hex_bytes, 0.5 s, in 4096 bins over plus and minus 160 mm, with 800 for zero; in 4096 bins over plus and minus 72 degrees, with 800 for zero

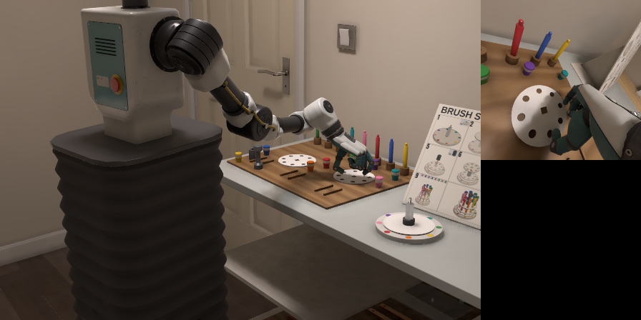R 327 660 1783, 0 100 -1, 97 0 -25, 35, tips 15 12 111, 15 81 112, 6 44 75, -10 41 66, -22 39 60. Base. Camera 691, -1 32 95, 100 3 0

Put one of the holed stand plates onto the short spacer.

7F680184D804805801A19800800800800800800800800800800800800800800800800800800
